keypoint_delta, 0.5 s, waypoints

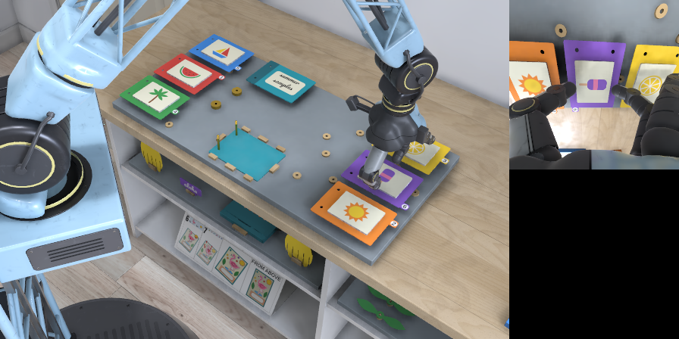R 264 909 864, 3 100 4, 64 -5 77, 62, tips 0 -44 168, 30 122 160, 0 41 171, -30 122 160. Camera 973, 0 72 69, 100 0 0

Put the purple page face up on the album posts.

R500516500509499511491501489t500507499i500498501m500489498r500498501
